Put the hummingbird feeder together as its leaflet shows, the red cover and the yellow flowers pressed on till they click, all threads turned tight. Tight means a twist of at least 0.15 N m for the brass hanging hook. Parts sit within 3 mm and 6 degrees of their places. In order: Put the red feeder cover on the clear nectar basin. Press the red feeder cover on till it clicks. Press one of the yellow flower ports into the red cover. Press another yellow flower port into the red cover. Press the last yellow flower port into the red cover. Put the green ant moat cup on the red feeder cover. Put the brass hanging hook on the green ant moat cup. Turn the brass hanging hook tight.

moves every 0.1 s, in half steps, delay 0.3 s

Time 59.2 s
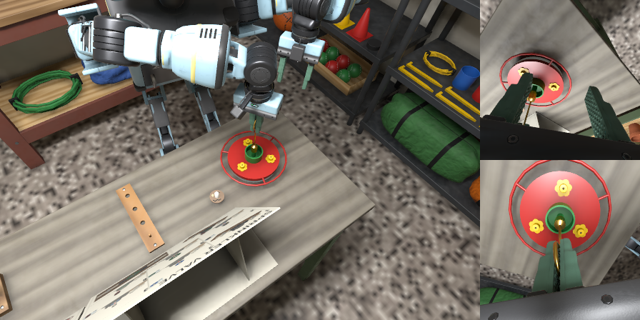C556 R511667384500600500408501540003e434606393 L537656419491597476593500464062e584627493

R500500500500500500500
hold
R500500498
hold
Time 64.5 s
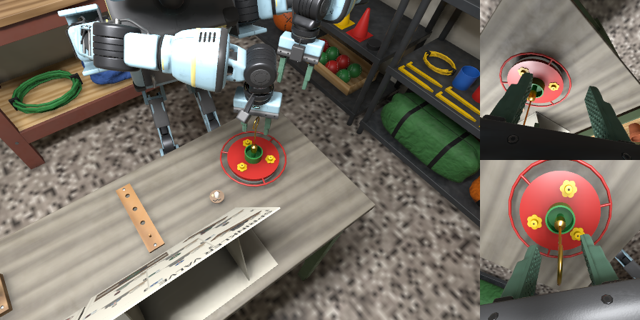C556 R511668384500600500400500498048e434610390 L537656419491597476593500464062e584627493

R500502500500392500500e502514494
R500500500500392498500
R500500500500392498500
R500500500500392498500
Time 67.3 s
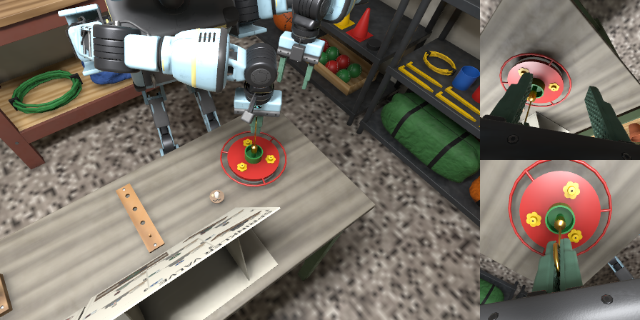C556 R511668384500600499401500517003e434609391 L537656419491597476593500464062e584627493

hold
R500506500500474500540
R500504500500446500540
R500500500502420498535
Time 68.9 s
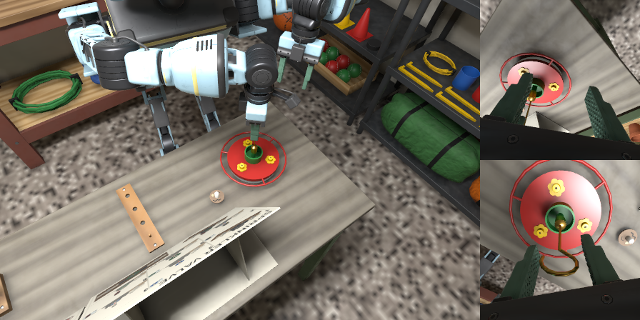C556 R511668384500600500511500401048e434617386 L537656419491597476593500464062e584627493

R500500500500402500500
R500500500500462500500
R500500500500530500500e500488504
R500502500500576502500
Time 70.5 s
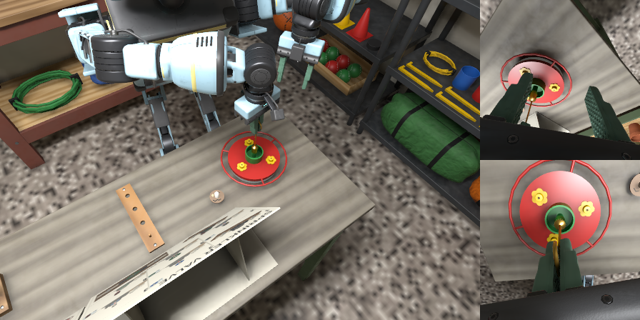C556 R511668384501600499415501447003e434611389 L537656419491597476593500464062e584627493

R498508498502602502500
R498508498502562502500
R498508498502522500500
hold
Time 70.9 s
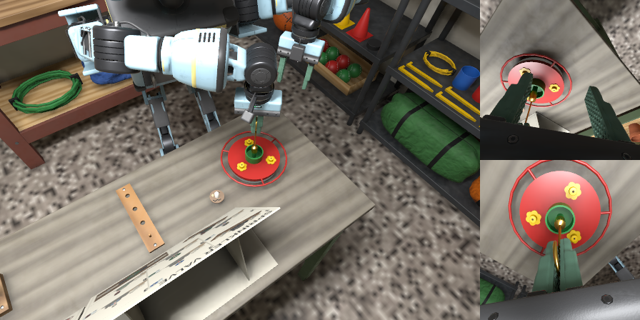C556 R511668384501600499402501517003e434609391 L537656419491597476593500464062e584627493

hold
R500508498502474500540
R500506498500444500540
R500504500500418500540e499512492
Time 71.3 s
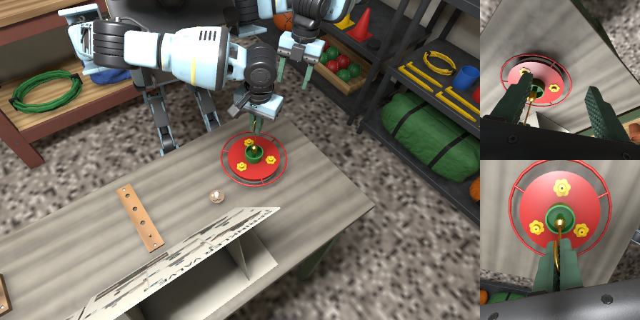C556 R511668384501600499410501544003e434608392 L537656419491597476593500464062e584627493

R500498500502400500528
R500498500502394500500
R500498500500392498500
R500498500500390498500
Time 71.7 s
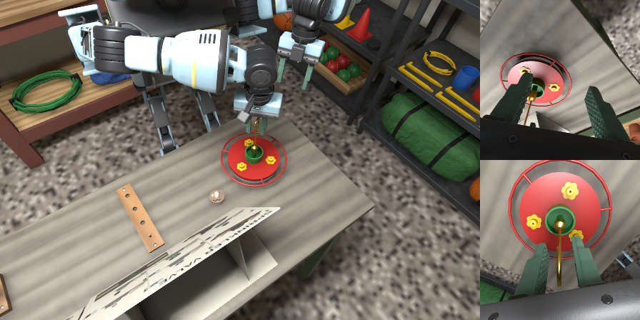C556 R511669383500600499400500508035e434609391 L537656419491597476593500464062e584627493

R500498500500390498500e502510494
R500500500500392498500
R500500500500392498500
R500502500500390498500
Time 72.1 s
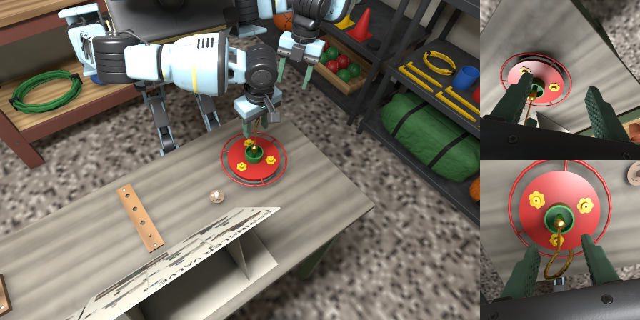C556 R511668383500600500426500432048e434614388 L537656419491597476593500464062e584627493

R500502500498390498478
R500500500498392500500
R498500500500392500461
R500500500500392498500
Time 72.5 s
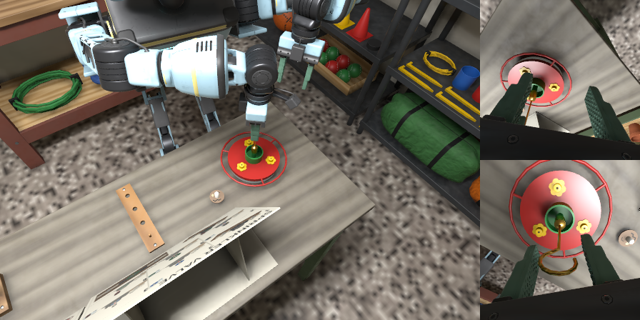C556 R511668383500600500511500401046e434618386 L537656419491597476593500464062e584627493

R500500500500402498500e502504498
R500500500500462500500
R500500500500530500500
R500502500500576502500
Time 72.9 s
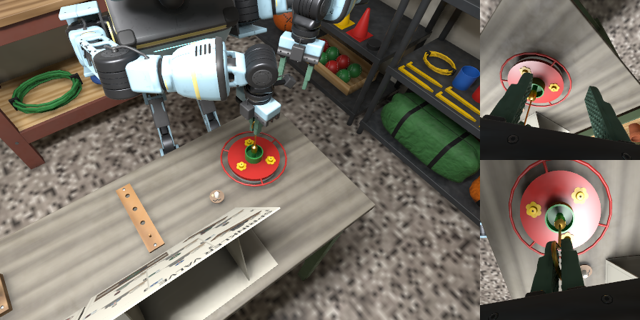C556 R511668383500600500580500440003e434620385 L537656419491597476593500464062e584627493

R500504500500600502500
R500504500500608502500
R500506498502608502500
R502506498502608502500
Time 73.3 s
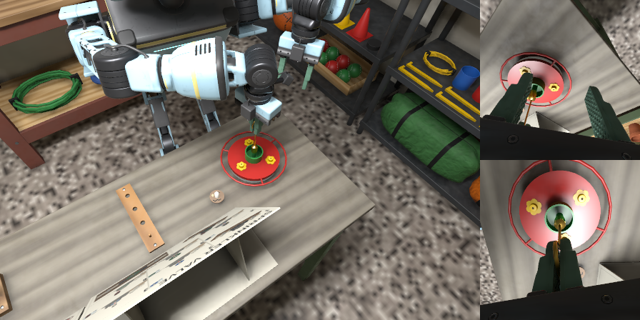C556 R511668384500600500568500427003e434619385 L537656419491597476593500464062e584627493

R500506498500610502500
R500508498500610502500e501484508
R500506498500610502500e501482510
R500508498500610502500
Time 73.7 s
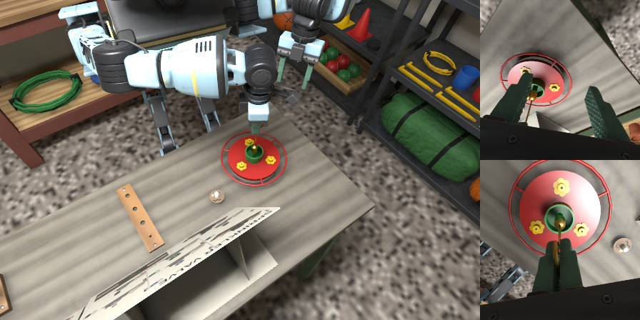C556 R511668384500600500482500402003e434616387 L537656419491597476593500464062e584627493

R500508496502610502500
R500508496502610502500
R500508498500608502500
R500508498500608502500e503480516
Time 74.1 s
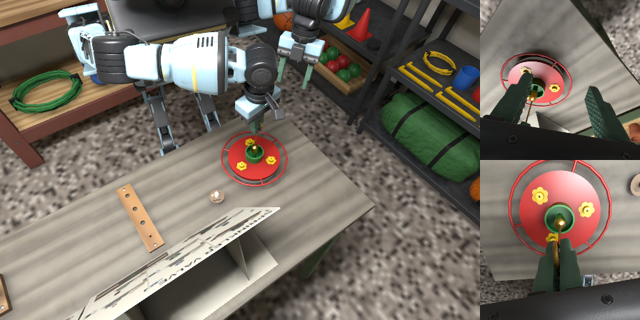C556 R511668384501600500421500439003e434613388 L537656419491597476593500464062e584627493

R498508498502602502500
R498508496502564502500
R498508498500522502500
hold
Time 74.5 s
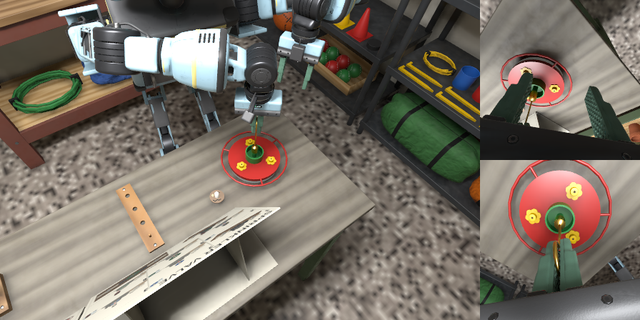C556 R511668384501600500401501517003e434609391 L537656419491597476593500464062e584627493

hold
R500500500500500500500
hold
hold
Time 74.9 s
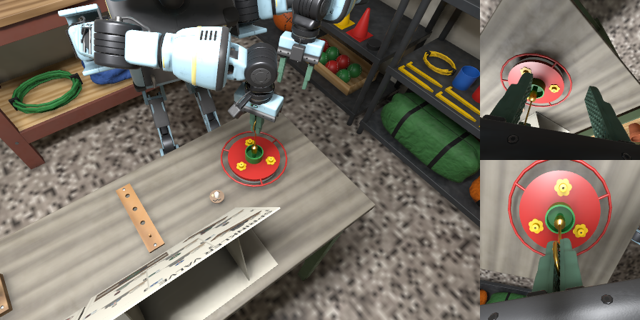C556 R511668384500600499410501544003e435608392 L537656419491597476593500464062e584627493

hold
R498504498502474500540
R498506498502444500540
R500504498500420500538
R500498498500400498500
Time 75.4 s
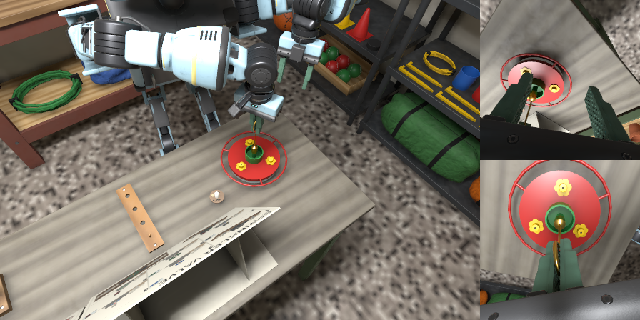C556 R511668384500600499409500542004e435608392 L537656419491597476593500464062e584627493

R500498498500392498500
R500498500500392498500
R500500500500392500500
R500500500500390500500e502512496
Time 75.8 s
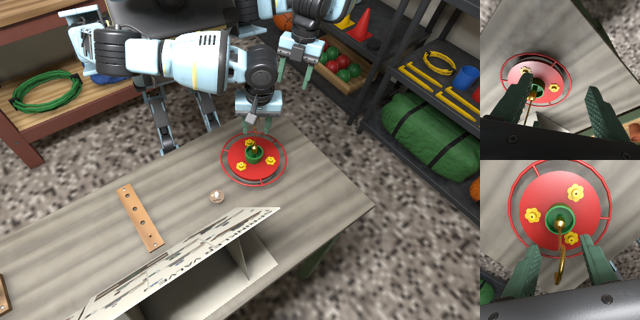C556 R511668383500600500402500478048e434612389 L537656419491597476593500464062e584627493

R500500500500390498500
R500500500500390498500
R500502500500392498500
R500500500498392498478
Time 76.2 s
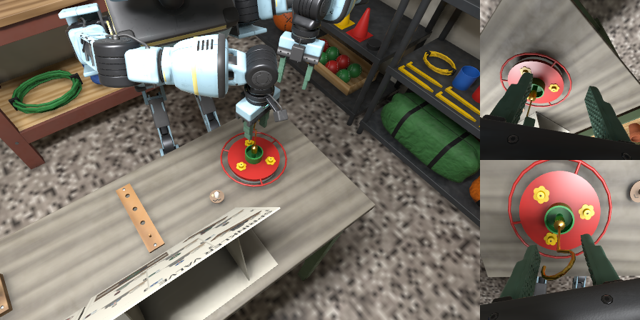C556 R511668383500600501450500413048e434616387 L537656419491597476593500464062e584627493

R500500500498390498500
R500500500500390500460
R500500500500392500500e502508498
R500500500500404500500
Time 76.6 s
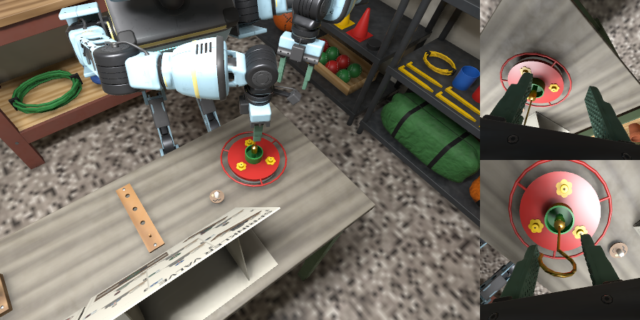C556 R511668383500600500531500405034e434619385 L537656419491597476593500464062e584627493

R500500500500462500500
R500500500500530500500
R500502500500576500500
R500504500502600502500
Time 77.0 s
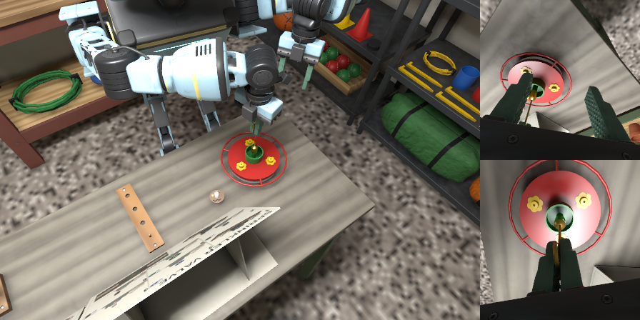C556 R511668383500600500584500447003e435621385 L537656419491597476593500464062e584627493

R500506500502608502500
R500506500500608502500
R500506500502608502500e498486506
R502506498502610502500
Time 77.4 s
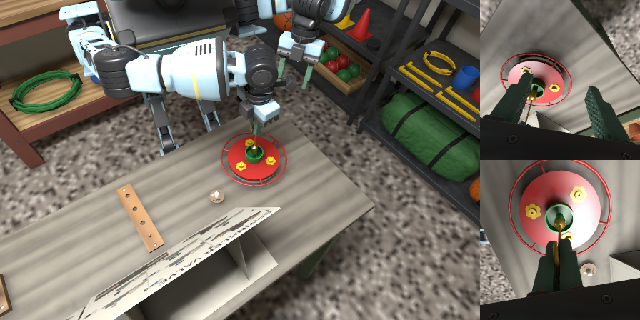C556 R511668383500600500552500414003e434620385 L537656419491597476593500464062e584627493

R502506498502610502500
R500508498502610502500
R500508498500608502500
R500508498500610502500e501480512
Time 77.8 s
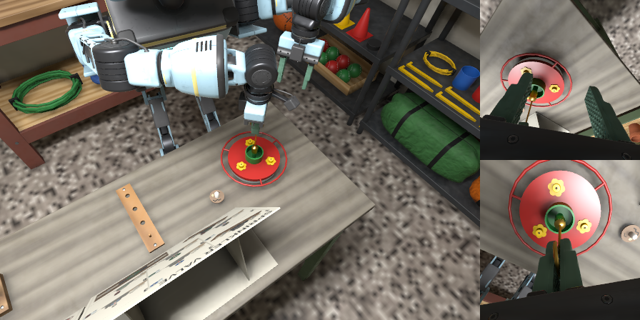C556 R511668384500600500462500408003e434616387 L537656419491597476593500464062e584627493

R500508498502610502500
R498508498502610502500
R498508498502610502500
R498508498502602502500
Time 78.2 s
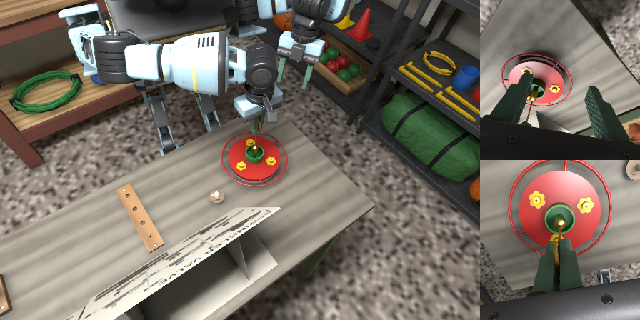C556 R511668384501600500410500456003e434612389 L537656419491597476593500464062e584627493

R498508498502562502500
R498508498500522502500
hold
hold
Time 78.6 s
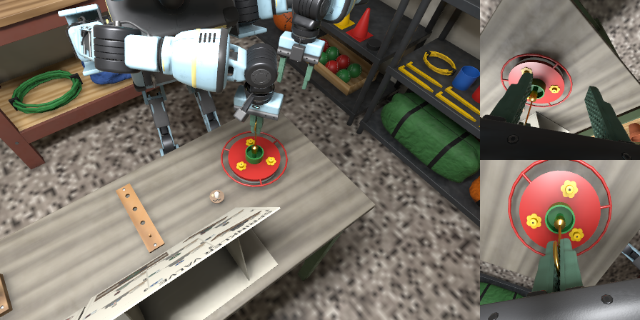C556 R511668384501600500406501535003e434609391 L537656419491597476593500464062e584627493

R500500498500500500500
hold
R500500500
hold
R500500500500498500540
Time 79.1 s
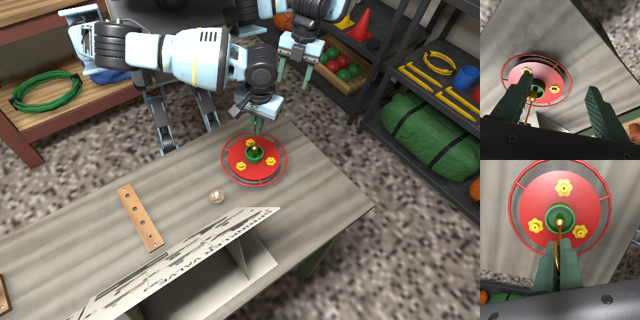C556 R511668383500600499411501545003e435608392 L537656419491597476593500464062e584627493

R500502500502478500540
R498504500502452500540
R498504498500426500530
R500502498500404498500
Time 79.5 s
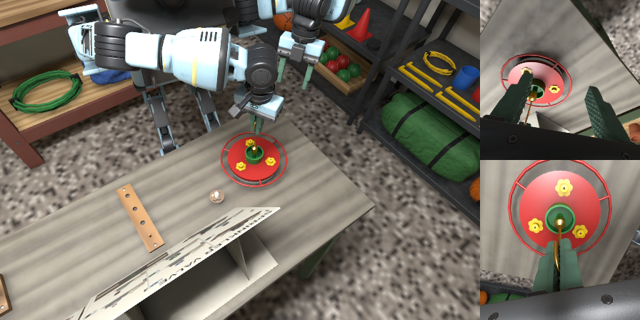C556 R511668383500600499409500542010e435609391 L537656419491597476593500464062e584627493

R502498500500394498500
R500498500500392500500
R500500500500390500500
R500502500500390498500
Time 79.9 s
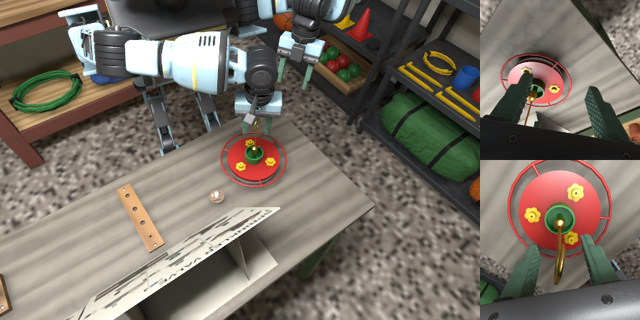C556 R511669383501600500402501482047e434613389 L537656419491597476593500464062e584627493

R500500500500392498500e498510494
R498500500500392500500
R500500500498392498500
R500500500500392498478
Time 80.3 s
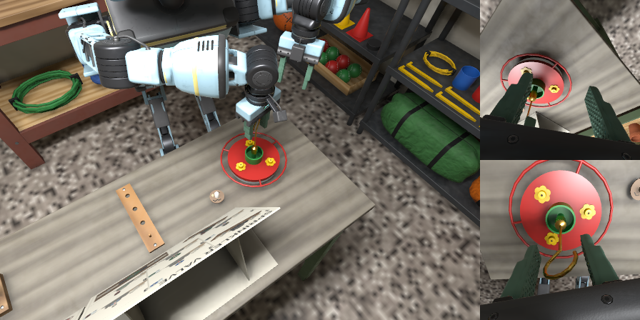C556 R511669383500600501447501415047e434616387 L537656419491597476593500464062e584627493

R500500500500392500500
R500500500500392498460
R500502500500390498472e500508496
R500500500500396500500
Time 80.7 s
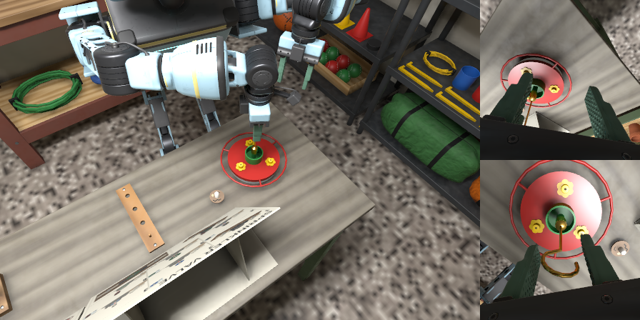C556 R511669383500600500517500401042e434619386 L537656419491597476593500464062e584627493

R500500500500448500500
R500500500500518500500
R500502500500568502500
R500504500500596502500
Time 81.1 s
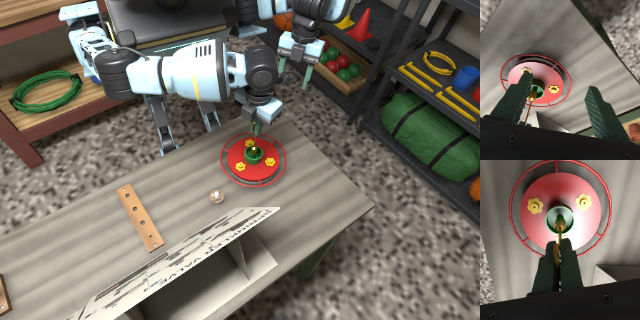C556 R511669383500600500586500449003e435621385 L537656419491597476593500464062e584627493

R500506500500606502500
R500506500500610502500
R500508500502610502500
R500510500502610502500e505484508
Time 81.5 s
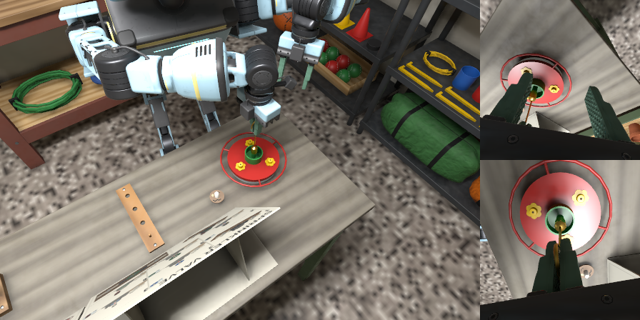C556 R511669383501600500556500417003e434620385 L537656419491597476593500464062e584627493

R500512500502610504500
R500514500504608502500
R500516502504608502500
R500516502504610502500
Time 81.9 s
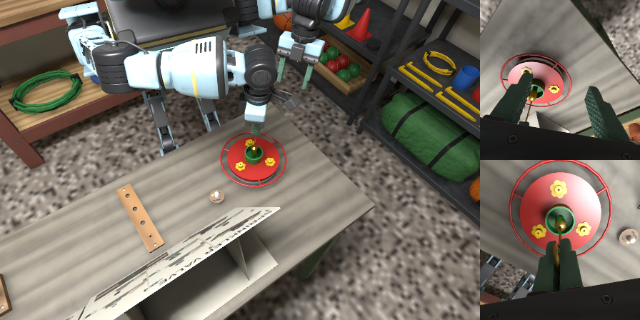C556 R511669383501600499466500406003e434616387 L537656419491597476593500464062e584627493

R500518502504610502500
R502518502504608502500
R502518502506610500500
R502518502506608500500
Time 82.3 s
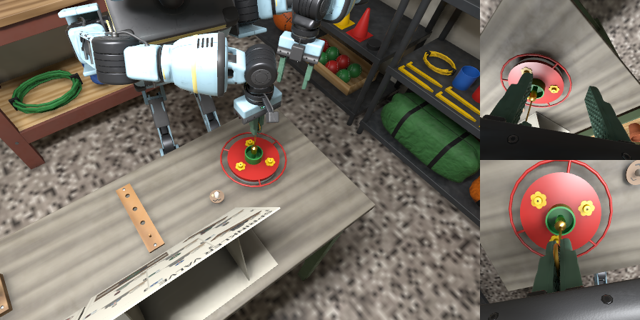C556 R511669383501600498407500462003e434612389 L537656419491597476593500464062e584627493

R502518502504572500500
R502518500504528500500
hold
hold
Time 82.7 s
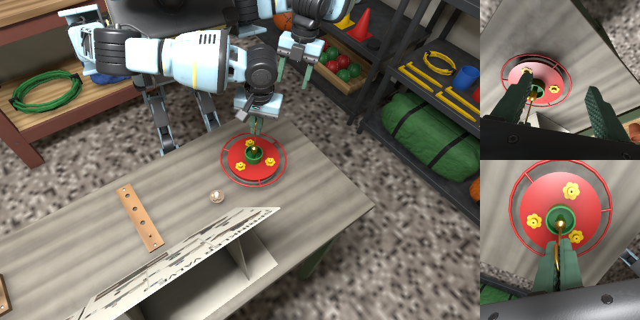C556 R511669383500600498408500538003e435610391 L537656419491597476593500464062e584627493

R502512500
R502508502504500498537
hold
hold
hold
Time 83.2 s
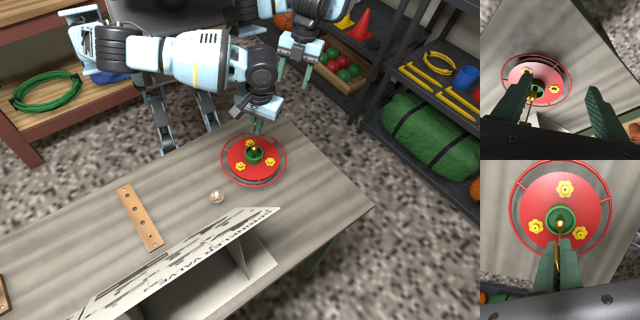C556 R511669383499600498410500544003e435610391 L537656419491597476593500464062e584627493

R498498500
hold
R500494500
R502470500e503484512
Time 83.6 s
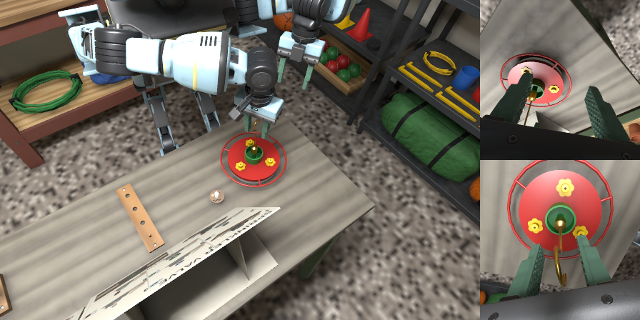C556 R511670383500600500410500544040e434610390 L537656419491597476593500464062e584627493

R500444500
R500428502
R498422504
R493428517
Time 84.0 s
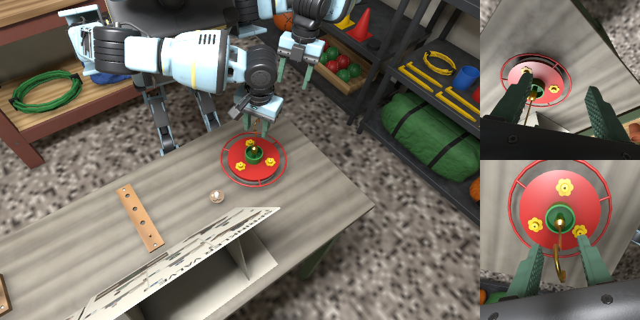C556 R511667383501600500410500544040e434609391 L537656419491597476593500464062e584627493

R485438535
R474452558e474472502
R466466575500500502500e467482491
R462476581e467484491
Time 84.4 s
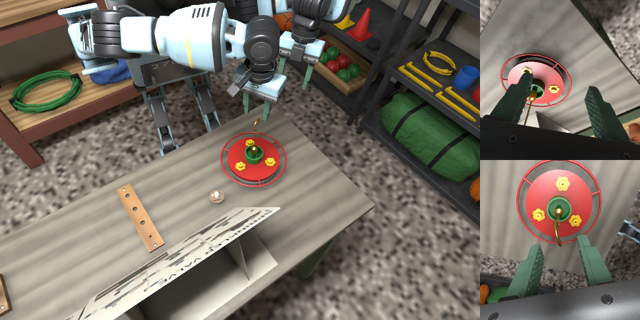C556 R510649386501600500410501544040e433601396 L537656419491597476593500464062e584627493

R464480579e473486492
R469486567e483496491
R478490548e490498495
R488496525
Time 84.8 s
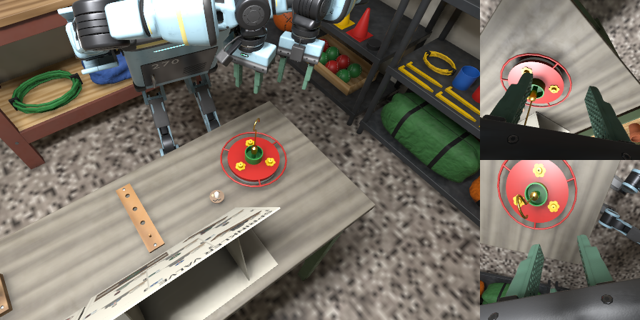C556 R504642400500600500410500544040e428597395 L537656419491597476593500464062e584627493

hold
hold
hold
hold
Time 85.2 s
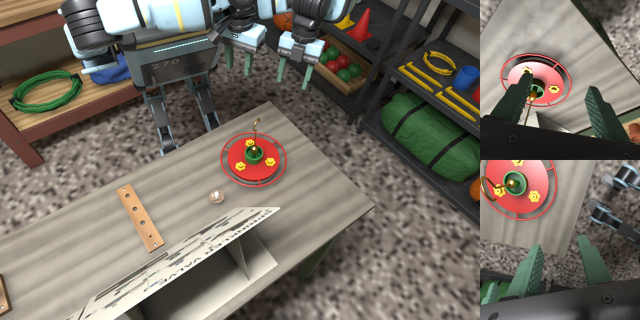C556 R499639411500600500410500544040e425596394 L537656419491597476593500464062e584627493

hold
hold
hold
hold
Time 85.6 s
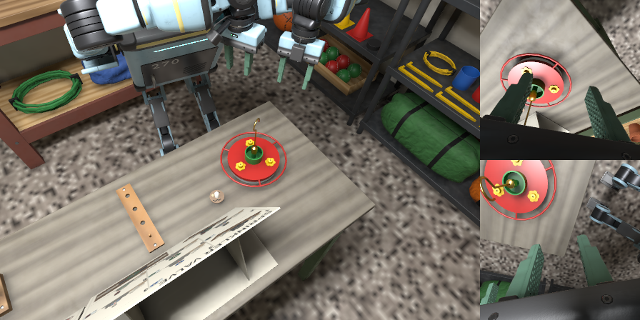C556 R499640411500600500410500544040e425596394 L537656419491597476593500464062e584627493

hold
hold
hold
hold
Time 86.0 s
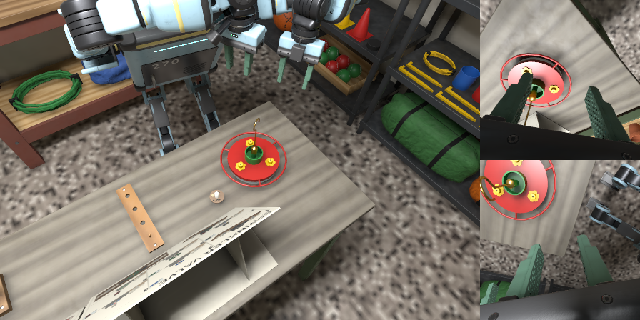C556 R499640411500600500410500544040e425596394 L537656419491597476593500464062e584627493

hold
hold
hold
hold
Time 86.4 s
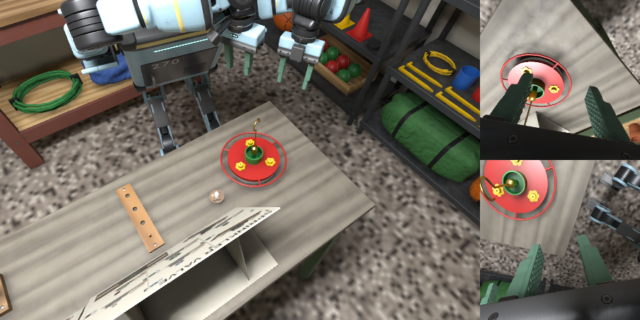C556 R499640411500600500410500544040e425596394 L537656419491597476593500464062e584627493

done
